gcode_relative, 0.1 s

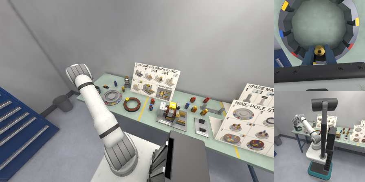R 632 -353 20, 0 1 -100, -99 17 1, 26. Base. Head -69 44. Camera -47 73 691, 25 -67 -70, -94 -35 0

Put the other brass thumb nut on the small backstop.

G91 G1 X-0.5 Y-1.3 Z5.0 A0.0 B0.0 C0.0 S0.0
